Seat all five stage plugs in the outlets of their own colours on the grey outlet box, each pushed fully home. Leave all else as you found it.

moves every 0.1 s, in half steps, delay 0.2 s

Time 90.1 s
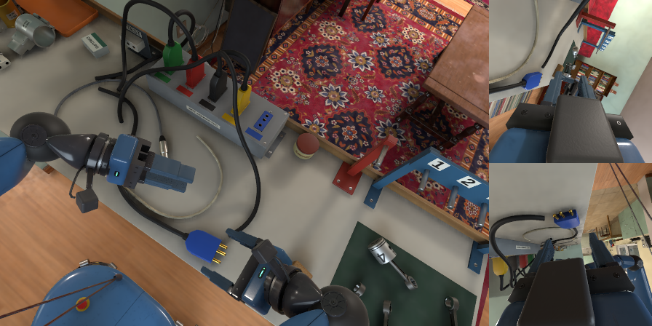C564 R506637267434563540448500415068e481597196 L492621296593533487535407508034e379600249

R484544511
R493534505
R498518501
hold
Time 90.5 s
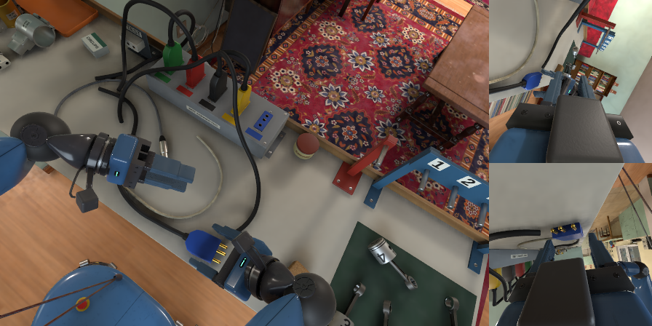C564 R500647271433563540448500415068e479598196 L492621296593533488534407508034e379600249

hold
R499500498500502500468
hold
hold
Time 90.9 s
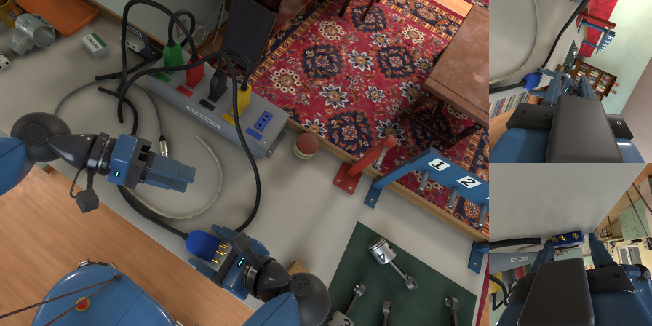C564 R500649271434563540448500415068e479598196 L492621296593533488534407508034e379600249

hold
hold
hold
R500494500
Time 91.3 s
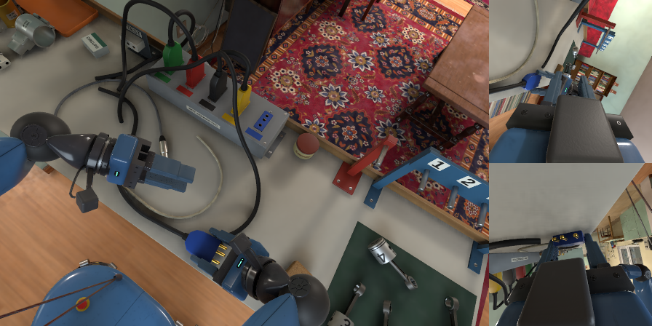C564 R500649271434563541447500415050e479598196 L492621296593533488534407508034e379600249

R501472502
R502450506500502500500
R504434512497508507500
R505426521495516513500
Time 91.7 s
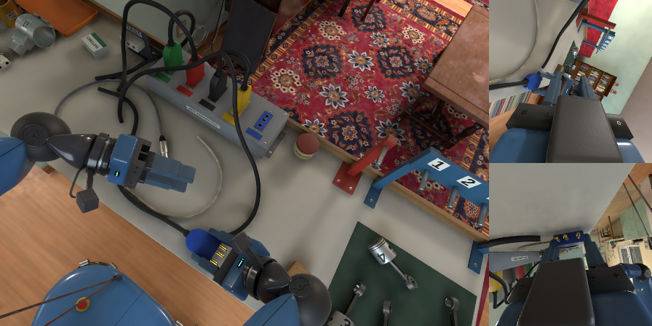C564 R500647271434563541447500415049e479598196 L492621296593533487534407508034e379600249

R511436529493524517500
R512452535491526518500
R513464537492528520500
R515474539494528519500
